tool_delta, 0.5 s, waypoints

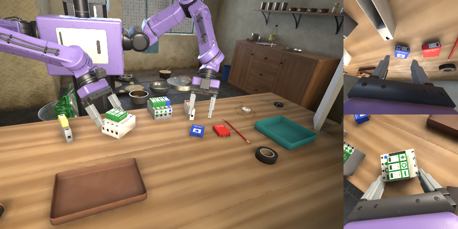R -187 340 591, 52 82 -25, -43 0 -90, 89. L 123 318 610, -14 83 -54, 97 0 -26, 58. Camera 382, 3 47 88, 100 -7 0

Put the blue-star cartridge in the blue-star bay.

R499501501499500500489 L527503539500500500500
